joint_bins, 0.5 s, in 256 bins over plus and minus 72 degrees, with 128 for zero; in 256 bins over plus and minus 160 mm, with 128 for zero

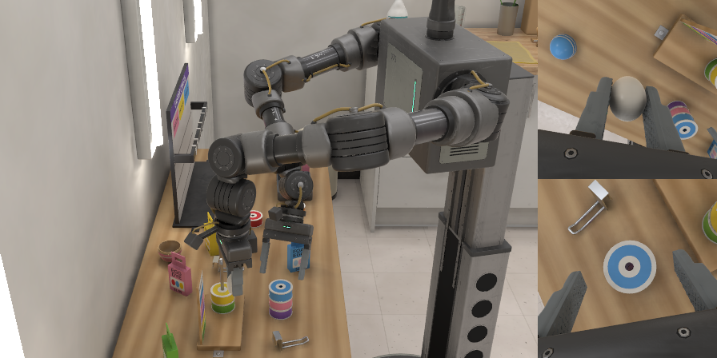R joints 81 -7 -117 91 -34 -27 -64, 465 159 113, 27 49 -83, 88 -48 0, 84. L joints 102 33 -117 75 -73 15 136, 606 347 238, 0 0 -100, 8 -100 0, 30. Torso joints 891. Camera 769 1470 1089, -18 -86 -47, -98 21 -1

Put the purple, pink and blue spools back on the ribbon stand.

114 123 120 106 141 133 114 194 128 128 128 128 128 128 128 42 128
